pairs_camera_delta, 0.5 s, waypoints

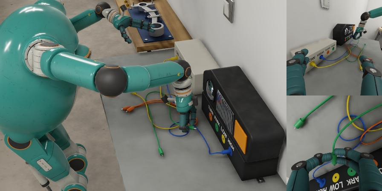R 159 117 1692, 16 85 50, 34 -52 78, 4, tips 0 -12 129, 12 7 130, -12 11 131. L -11 -264 2058, 73 53 -44, -68 45 -58, 126, tips 0 75 145, 12 -74 147, -12 -74 147. Base. Camera 1097, -4 -83 -55

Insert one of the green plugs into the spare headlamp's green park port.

R: position x=+35 y=+7 z=+12 rotation rx=-1.0 ry=-27.6 rz=-18.0 grip=-4 thumb thumb_x=+0 thumb_y=+23 thumb_z=-19 index index_x=+0 index_y=-20 index_z=-13 middle middle_x=+0 middle_y=-22 middle_z=-15 | L: position x=+0 y=+0 z=+0
